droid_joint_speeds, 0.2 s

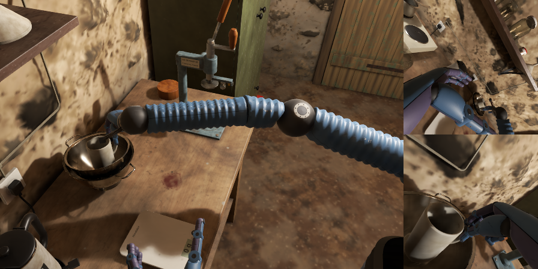R joints 114 3 -113 34 69 -70 80, 1129 -111 1039, 26 -7 -96, 73 -64 24, 4, tips 14 32 145, 26 48 143, 7 54 143, -9 35 58. L joints 62 34 1 120 49 -83 119, 736 309 1283, 56 -82 7, -79 -52 33, 116, tips 15 27 139, 23 -111 142, 6 -111 142, -11 -112 137. Torso joints 236. Camera 566 615 1864, 23 -70 -68, -95 -32 1

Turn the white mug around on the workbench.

[0.01, 0.00, 0.00, -0.02, 0.01, 0.00, -0.02, 1.00, 0.001, -0.009, 0.000, 0.000, 0.000, 0.000, 0.000, 0.000, 0.000, 0.000, 0.000, 0.000, 0.00, 0.00, 0.00, 0.00, 0.00, 0.00, 0.00, 0.00, 0.000, 0.000, 0.000, 0.000, 0.000, 0.000, 0.000, 0.000, 0.000, 0.000, 0.000, 0.000, -0.001]
